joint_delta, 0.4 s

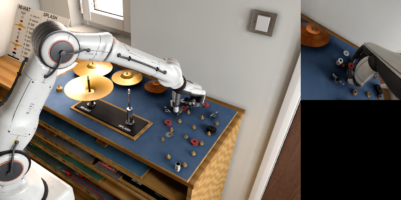R joints 23 27 95 14 24 -34, 722 -229 9, 3 -1 -100, 98 -20 3, 11, tips 24 43 154, 25 89 156, 9 62 101, -14 57 90, -30 56 82. Torso joints 365. Base. Camera -180 -644 752, 68 45 -58, 56 -83 2

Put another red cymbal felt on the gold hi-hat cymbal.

R496483506480512517496t500503499i500498500m500500494r500501494l500502495 B500500500
